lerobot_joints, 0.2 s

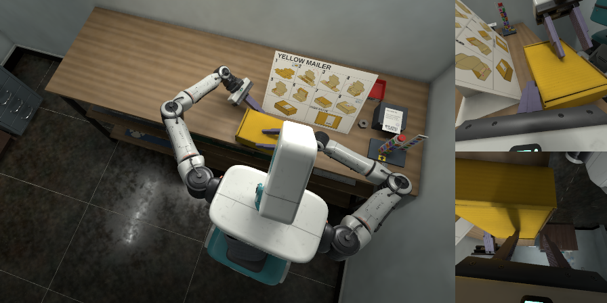R joints 75 31 -88 112 -85 36 -16, 370 124 890, -6 83 -56, -100 -1 9, 64. L joints 79 50 -93 69 -36 73 -95, 509 180 851, -12 -81 -58, -99 15 0, 0. Torso joints 288. Base. Camera -98 35 2035, 29 17 -94, 40 -91 -4
{"right_j1.pos": 75.1, "right_j2.pos": 30.5, "right_j3.pos": -87.7, "right_j4.pos": 111.6, "right_j5.pos": -85.4, "right_j6.pos": 36.1, "right_j7.pos": -16.3, "right_grip.pos": 50, "left_j1.pos": 78.7, "left_j2.pos": 50.4, "left_j3.pos": -92.8, "left_j4.pos": 69.5, "left_j5.pos": -35.9, "left_j6.pos": 73.3, "left_j7.pos": -94.9, "left_grip.pos": 0, "t1.pos": 288.1, "forward.pos": 0.0, "left.pos": 0.0, "turn_left.pos": 0.0}

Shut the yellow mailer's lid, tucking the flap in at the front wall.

{"right_j1.pos": 83.2, "right_j2.pos": 30.2, "right_j3.pos": -85.9, "right_j4.pos": 113.7, "right_j5.pos": -82.7, "right_j6.pos": 44.8, "right_j7.pos": -9.7, "right_grip.pos": 50, "left_j1.pos": 82.8, "left_j2.pos": 51.7, "left_j3.pos": -91.4, "left_j4.pos": 71.3, "left_j5.pos": -36.4, "left_j6.pos": 75.2, "left_j7.pos": -90.7, "left_grip.pos": 0, "t1.pos": 287.9, "forward.pos": 0.1, "left.pos": -0.1, "turn_left.pos": 0.0}
